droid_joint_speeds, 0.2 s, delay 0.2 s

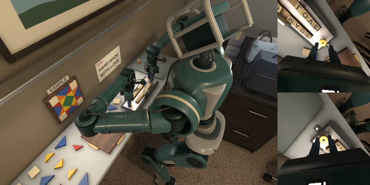R joints 98 52 -109 130 -95 77 -160, 337 -179 49, 1 0 -100, -85 52 -1, 27. L joints 85 35 -89 125 -95 91 125, 337 91 71, 0 0 -100, -58 82 0, 35. Torso joints 328. Base. Camera -19 585 802, 35 -59 -73, -87 -50 -1

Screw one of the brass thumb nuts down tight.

[-0.04, -0.01, -0.02, -0.01, -0.05, -0.02, 0.01, 0.88, -0.02, -0.05, -0.01, -0.03, -0.02, -0.01, 0.02, 0.69, 0.000, 0.000, 0.000, 0.00]
